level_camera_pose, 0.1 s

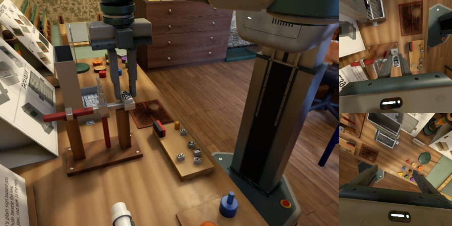R -226 105 866, 0 100 0, -66 0 75, 128. L -101 281 518, 0 100 0, 92 0 40, 26. Base. Camera 452, 2 55 84, 100 -3 0
R444526466500600500434500575128 L475570380500600500592500540026 B500500500

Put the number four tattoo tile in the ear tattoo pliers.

L474570381500600500592500540032
